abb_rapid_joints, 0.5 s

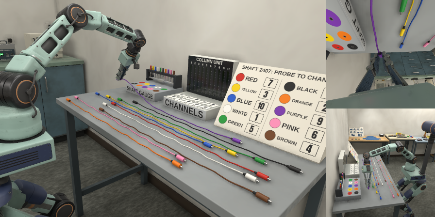R joints -30 49 -27 64 62 73 69, 629 350 111, 0 62 -78, -97 -18 -14, 12. Torso joints 223. Base. Camera -111 -848 402, 63 70 -33, 75 -66 3
MoveAbsJ [-30.3,49.1,-26.9,63.8,61.7,72.9,69.0], vmax, fine, tool0;
g_MoveTo 12.3;
Set_torso [222.6];
Set_base [0.0,0.0,0.0];

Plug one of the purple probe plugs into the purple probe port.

MoveAbsJ [-37.4,49.2,-34.3,48.3,42.8,78.4,66.4], vmax, fine, tool0;
g_MoveTo 0.0;
Set_base [-0.2,0.0,0.0];
